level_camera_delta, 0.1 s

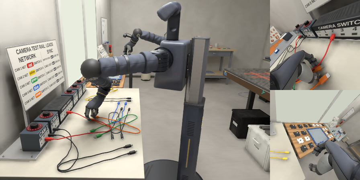R -60 246 1685, -6 100 -4, -54 0 84, 33, tips 15 22 125, 24 71 125, 6 71 125, -10 40 66, -21 39 60. L -247 521 1064, -6 100 4, 60 0 80, 21, tips 15 -29 124, 24 -66 125, 7 -66 125, -10 -41 66, -21 -39 60. Base. Camera 544, 0 31 95, 100 -1 0

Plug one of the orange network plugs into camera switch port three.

R500499500t500500500i500499500m500500500r500500501l500500500 L501507500500500500493t500494498i499504499m500503499r500500499l501500500 B500500500
